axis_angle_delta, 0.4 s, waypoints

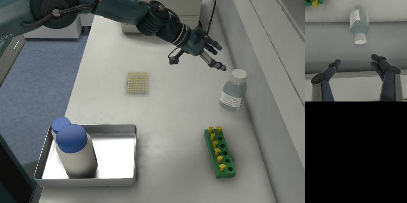R 752 49 216, 83 5 -55, -6 100 0, 65, tips 0 -41 122, 10 39 124, -10 39 124. Camera 566 -572 689, 0 69 -72, 100 1 1

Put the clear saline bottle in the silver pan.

position: 4.7 2.2 -4.7; rotation: 0.06 -0.97 0.23 7.9; gripper: 6.6; thumb: 0.0 0.0 0.0; index: 0.0 0.0 0.0; middle: 0.0 0.0 0.0
